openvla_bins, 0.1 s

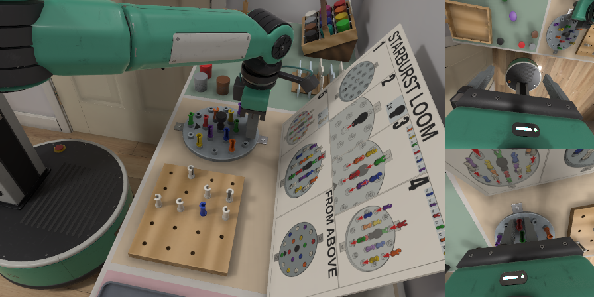R 63 -45 684, -4 67 74, -20 72 -67, 22. L -52 -419 635, -4 68 73, -22 71 -67, 110. Camera 1302, 4 -68 -73

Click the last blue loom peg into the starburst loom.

128 124 123 128 128 128 51 128 128 128 128 128 128 255
